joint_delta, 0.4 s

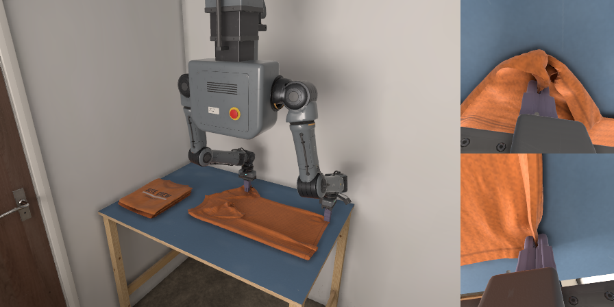R joints -6 12 5 82 -44 -71 -52, 357 -314 16, 0 0 -100, 100 1 0, 4. L joints -1 1 -11 78 -2 -77 13, 405 181 18, 0 0 -100, 1 -100 0, 2. Torso joints 635. Base. Camera -1009 -651 892, 77 52 -37, 55 -83 -1

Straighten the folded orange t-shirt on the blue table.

R497493513514485488503502 L495503506543470463525498 B500500500
